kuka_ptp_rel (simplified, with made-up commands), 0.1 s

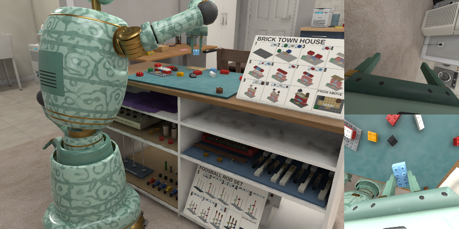R joints 136 43 -107 91 148 -115 51, 570 -253 959, -1 -1 -100, 53 -85 0, 30. L joints -15 0 3 63 114 81 17, 18 392 362, -43 63 -64, -4 70 72, 110. Torso joints 161. Base. Camera -648 -1021 1148, 74 57 -36, 60 -80 -1

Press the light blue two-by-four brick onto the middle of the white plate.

R: PTP_REL {A1 -1.72, A2 -3.36, A3 1.32, A4 -1.56, A5 -0.61, A6 0.66, A7 -2.46}
R: GRIP(1.4)
